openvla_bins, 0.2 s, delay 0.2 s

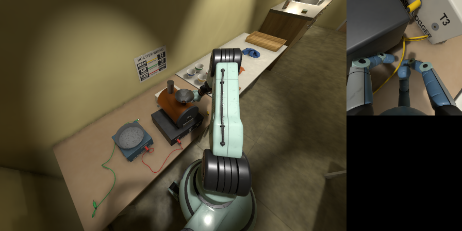R 121 -112 989, -52 36 77, 38 -71 59, 19, tips 0 -31 138, 1 1 142, 18 -10 95. Base. Camera 772, 0 -58 -82

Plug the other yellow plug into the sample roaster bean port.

128 128 128 128 127 128 25 128 128 128 128 128 128 128 128 128 128 128 128
